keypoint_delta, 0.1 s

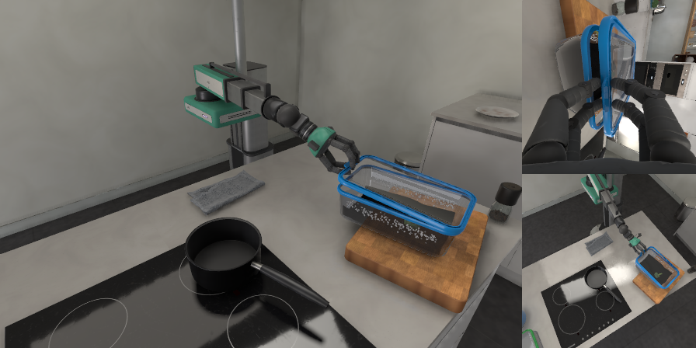R 256 423 777, 73 45 -51, 36 -89 -28, 13, tips 19 -18 146, 18 10 144, -18 12 144, -18 -15 147. Camera 1495, -1 50 87, 100 3 0

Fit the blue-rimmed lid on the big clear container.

R500500500498504501501496499t500500501i500503500m500502500r500500499
